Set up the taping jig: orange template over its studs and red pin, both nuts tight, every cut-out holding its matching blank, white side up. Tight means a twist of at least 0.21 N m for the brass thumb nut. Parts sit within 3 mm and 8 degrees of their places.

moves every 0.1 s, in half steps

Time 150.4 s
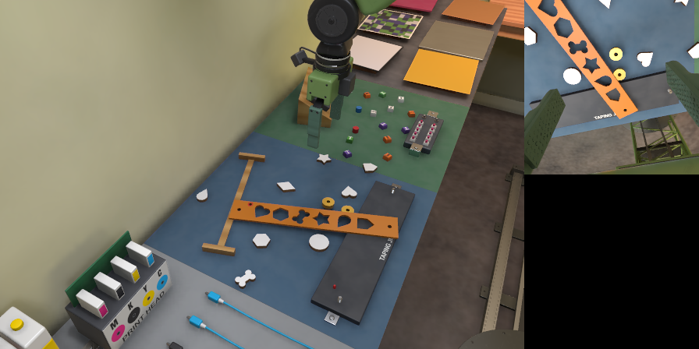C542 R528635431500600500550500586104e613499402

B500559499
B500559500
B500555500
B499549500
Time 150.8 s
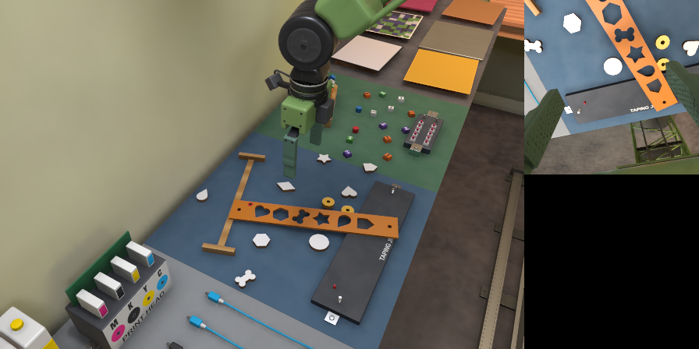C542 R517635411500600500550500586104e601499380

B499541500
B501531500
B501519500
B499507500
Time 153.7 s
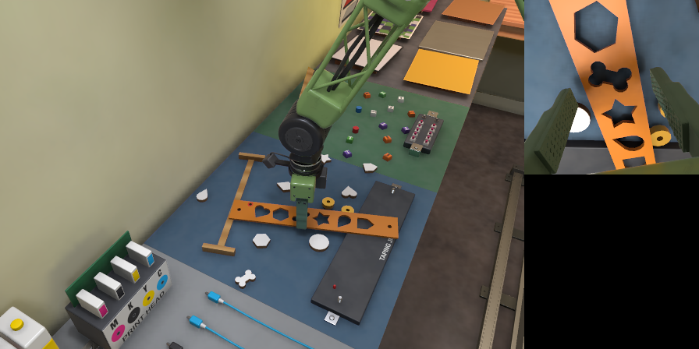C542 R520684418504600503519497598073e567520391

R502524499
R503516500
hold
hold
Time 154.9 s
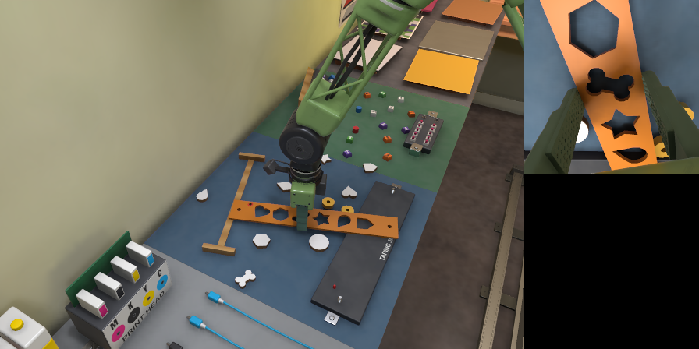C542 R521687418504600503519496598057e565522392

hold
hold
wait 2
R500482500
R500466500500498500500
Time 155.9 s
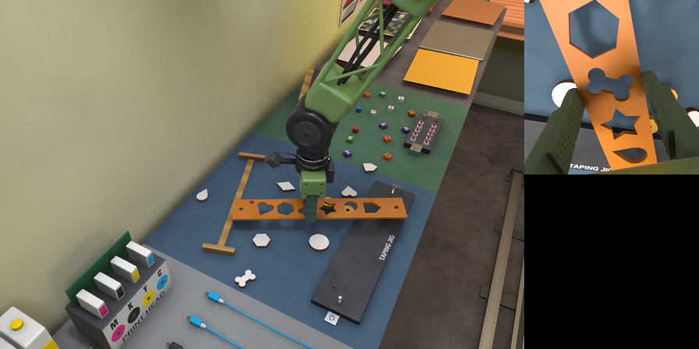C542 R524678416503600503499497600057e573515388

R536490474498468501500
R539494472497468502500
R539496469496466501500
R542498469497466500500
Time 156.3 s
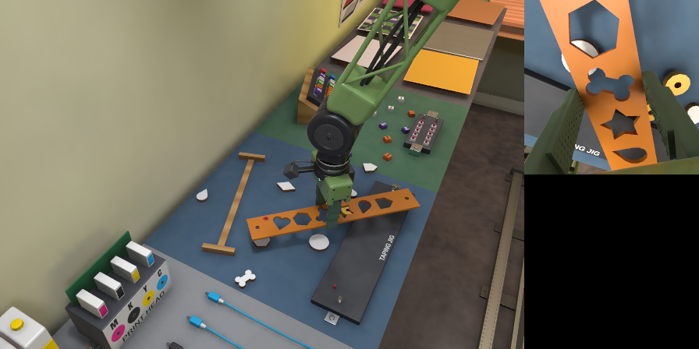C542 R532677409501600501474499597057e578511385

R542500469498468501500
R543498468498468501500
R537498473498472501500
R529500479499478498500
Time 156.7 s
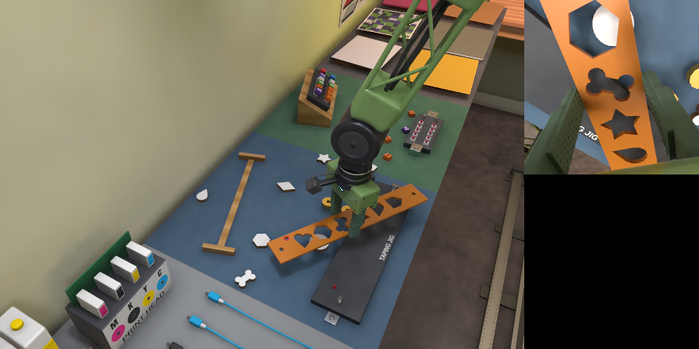C542 R541677403500600500453500588057e582508382

R517500489499488498500
R506500495
hold
R499500498500500500500
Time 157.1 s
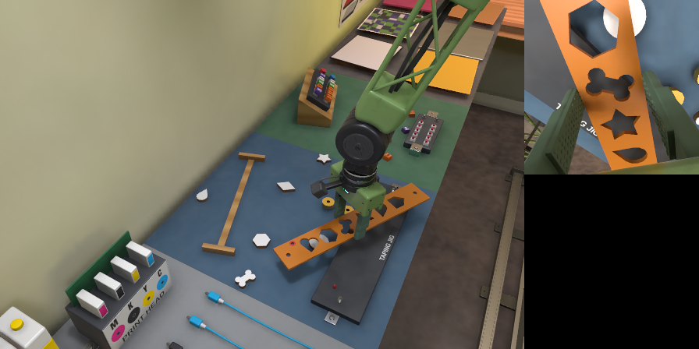C542 R542677402500600500450500587057e583507382

R500500500500496500500
R509502495500484500500
R518504491500474500500
R524506488500466500500
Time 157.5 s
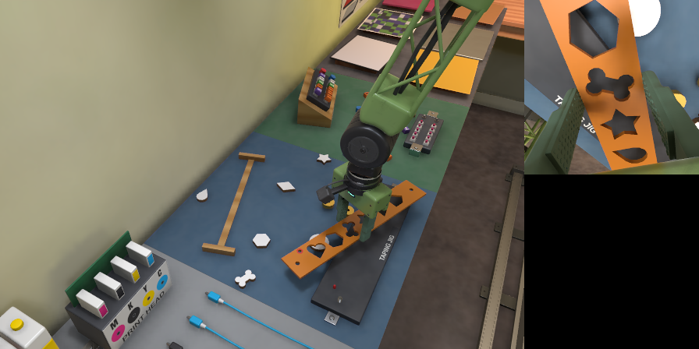C542 R545678401500600500438500578057e583507381

R526508487500464500500
R527508486500464500500
R523508487500464500500
R521514488500466500500
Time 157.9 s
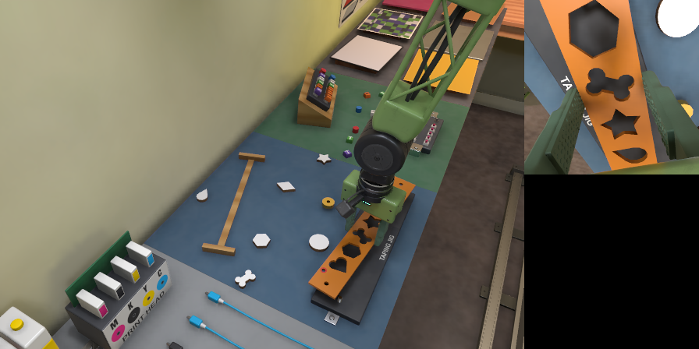C542 R550680398500600500419500558057e584507381

R518518491500472500500
hold
R504502499500496500500
hold
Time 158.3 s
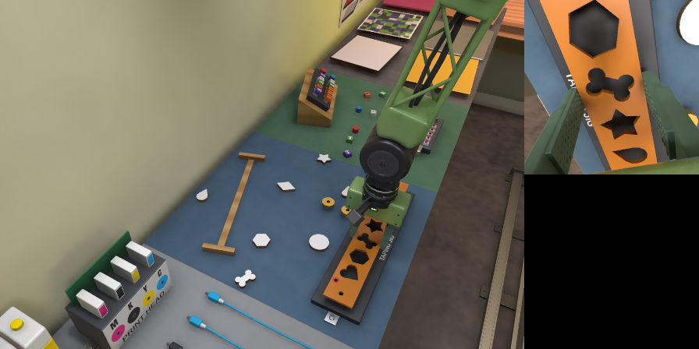C542 R553682397500600500413500550057e582508382

hold
R500504500
R500510500
R498514501
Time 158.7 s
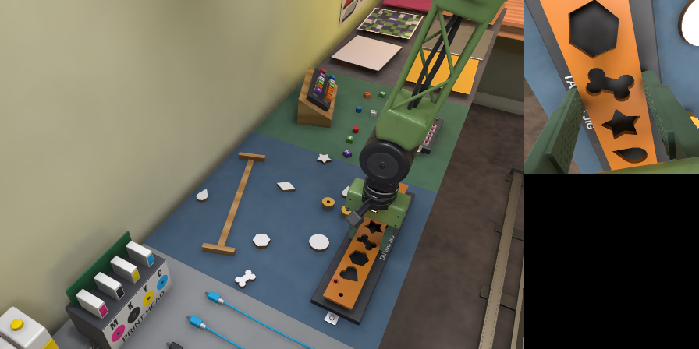C542 R553683397500600500413500550057e581509383

R500514500
R500508500
hold
hold
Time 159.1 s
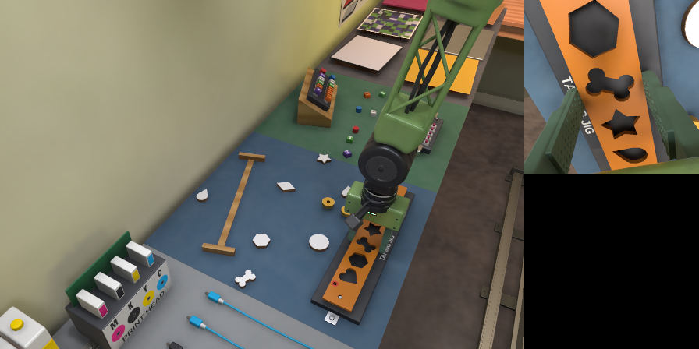C542 R552685397500600500413500550057e579510384

R500508500
R500514500
R500512500
hold
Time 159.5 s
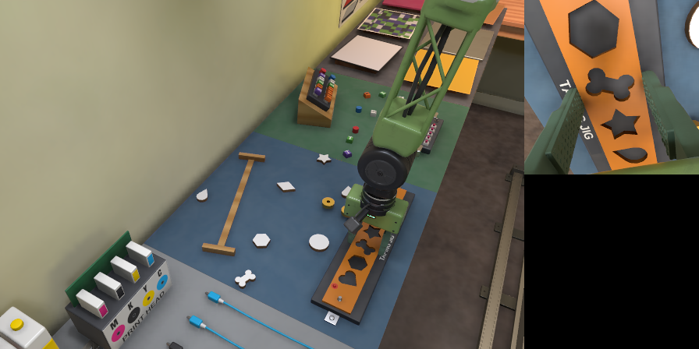C542 R552687397500600500413500550057e577511385

hold
R500500500500500500510
R500500500500500500506
hold
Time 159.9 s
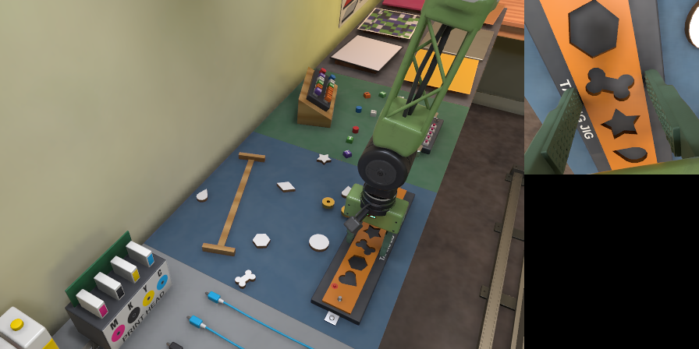C542 R552687397500600500413500550063e577511385

R500502500
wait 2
R497486505500488500500
R493472513500478500500
R488470527500472500500
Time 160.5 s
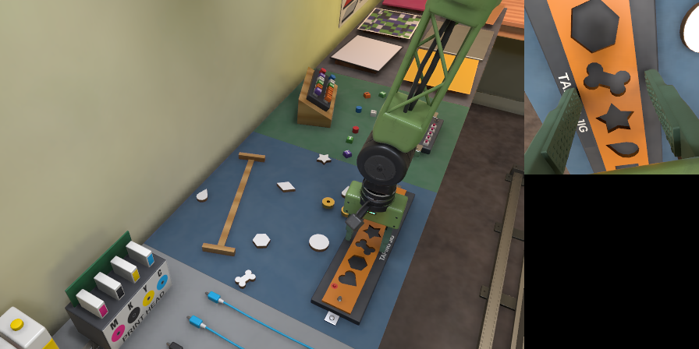C542 R552684398500600500409500542063e580510384

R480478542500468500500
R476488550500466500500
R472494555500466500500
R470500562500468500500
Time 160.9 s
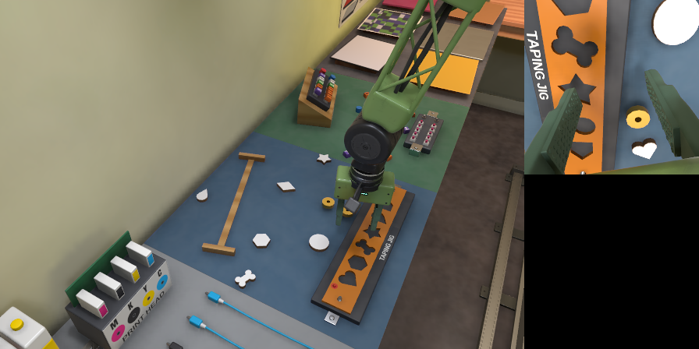C542 R547681409500600500402500518063e582510388

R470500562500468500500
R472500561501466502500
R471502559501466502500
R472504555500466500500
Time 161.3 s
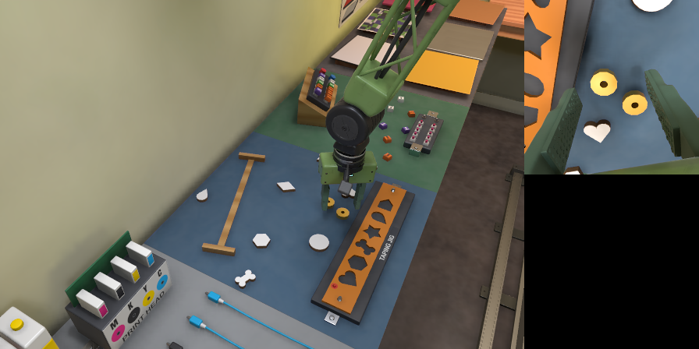C542 R540681422500600500400500493063e581513395

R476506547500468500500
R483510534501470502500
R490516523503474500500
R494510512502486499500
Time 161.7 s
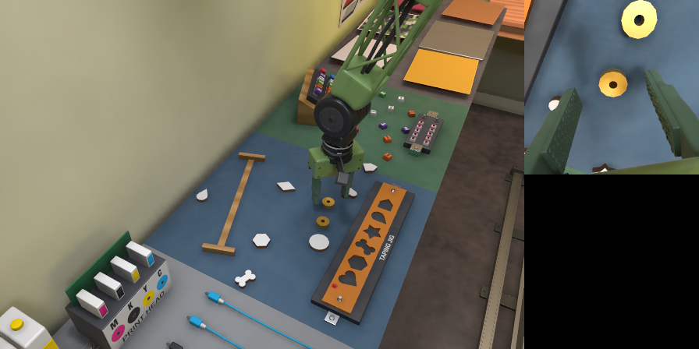C542 R536683430500600500405500470063e578516400

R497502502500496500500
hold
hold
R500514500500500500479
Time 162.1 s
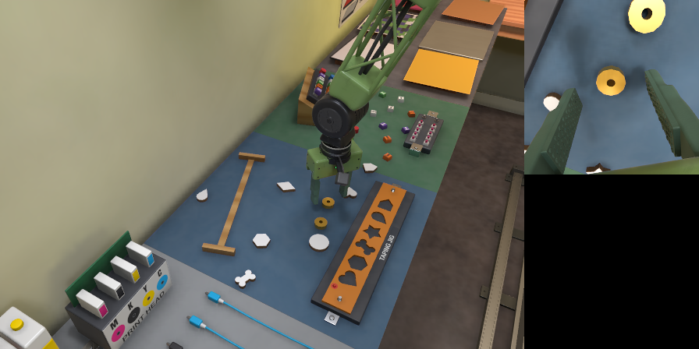C542 R536683431500600500405500468063e578517401

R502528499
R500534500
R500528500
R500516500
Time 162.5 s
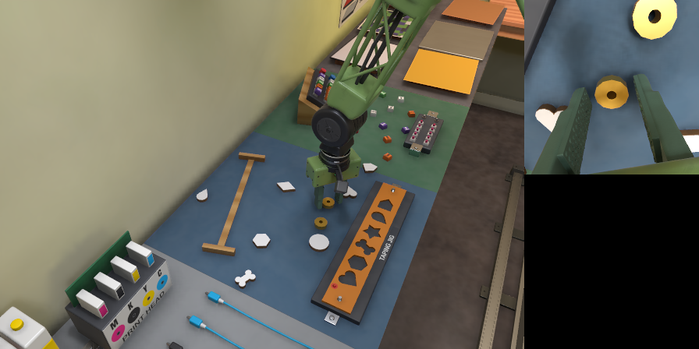C542 R536690430500600500405500468042e574521404

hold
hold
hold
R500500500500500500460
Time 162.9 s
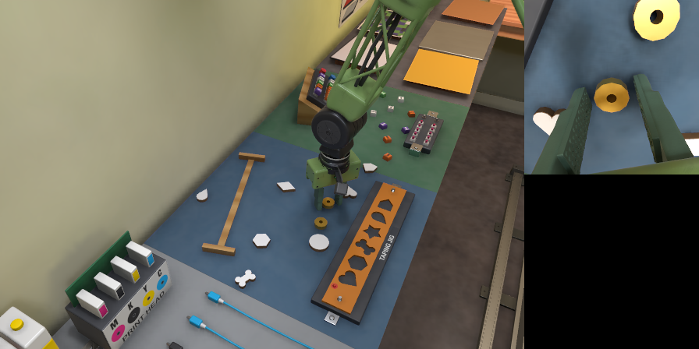C542 R536690430500600500405500468042e574521404

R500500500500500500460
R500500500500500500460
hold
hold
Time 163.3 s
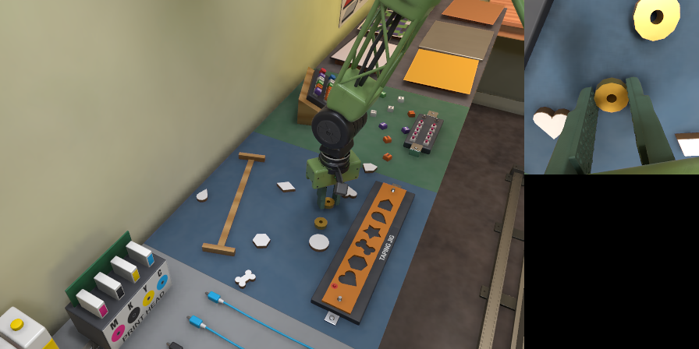C542 R536690430500600500405500468028e574521404

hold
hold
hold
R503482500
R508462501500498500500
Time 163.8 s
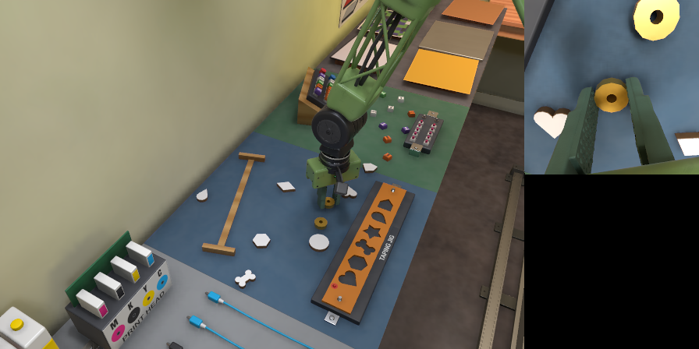C542 R536689430500600500405500468028e575520403

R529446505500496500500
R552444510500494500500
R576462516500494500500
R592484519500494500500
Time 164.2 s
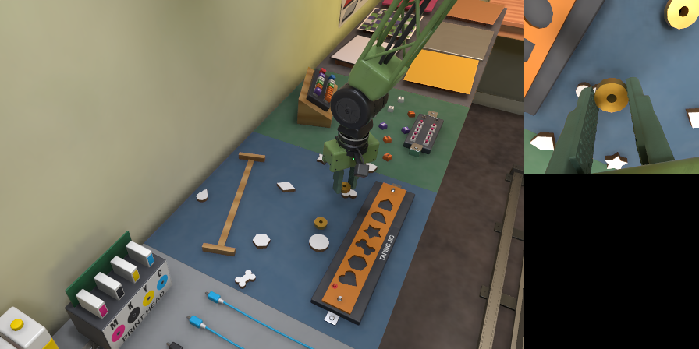C542 R547678432500600500406500465028e587512401

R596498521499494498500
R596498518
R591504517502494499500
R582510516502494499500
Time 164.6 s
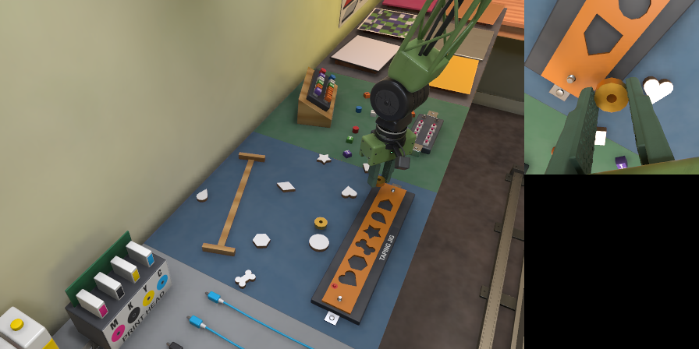C542 R568679437500600500408500461028e599508405

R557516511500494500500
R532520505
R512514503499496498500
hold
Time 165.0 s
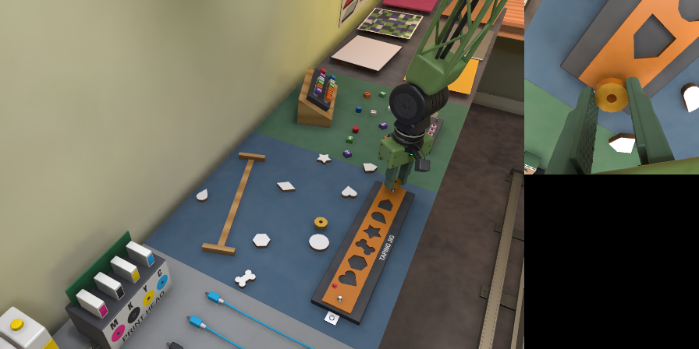C542 R576682438500600499409500458028e601509410

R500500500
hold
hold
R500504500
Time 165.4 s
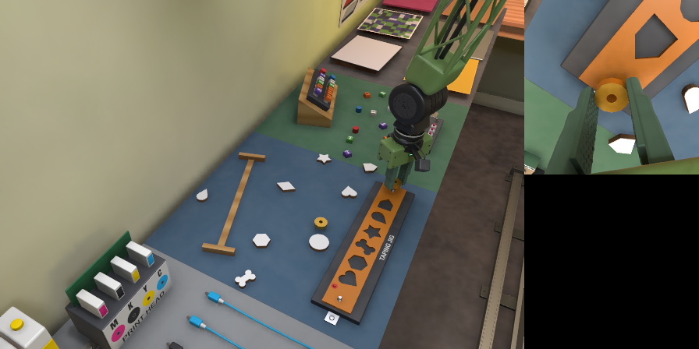C542 R576682438500600499410500457028e601510411

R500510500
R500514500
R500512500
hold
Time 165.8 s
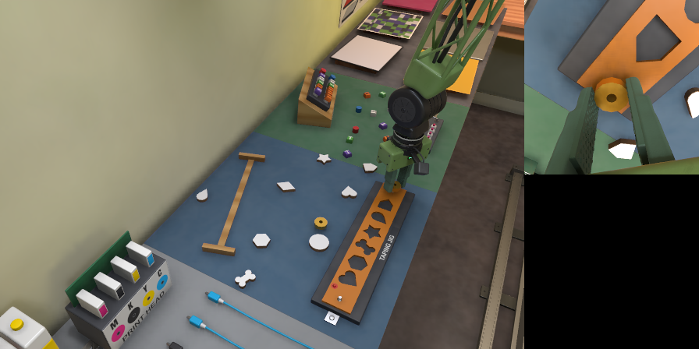C542 R576684438500600500410500457028e600511412

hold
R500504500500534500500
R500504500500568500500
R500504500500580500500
